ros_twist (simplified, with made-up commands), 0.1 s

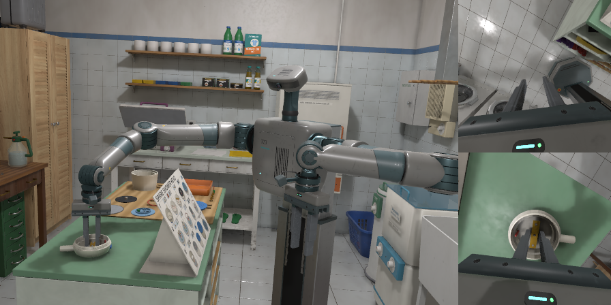R 741 -301 29, 0 0 -100, 89 -46 0, 24. L 437 394 200, 0 0 -100, -17 -99 0, 44. Base. Camera 1272 1003 640, -66 -73 -18, -75 66 5

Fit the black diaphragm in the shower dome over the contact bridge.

right_twist: {linear: {x: -0.008, y: -0.011, z: 0.139}, angular: {x: 0.00, y: 0.00, z: 0.00}}
right_gripper: {position: 0.024}
left_twist: {linear: {x: 0.000, y: 0.000, z: 0.000}, angular: {x: 0.00, y: 0.00, z: 0.00}}
left_gripper: {position: 0.044}
cmd_vel: {linear: {x: 0.000, y: 0.000}, angular: {z: 0.00}}
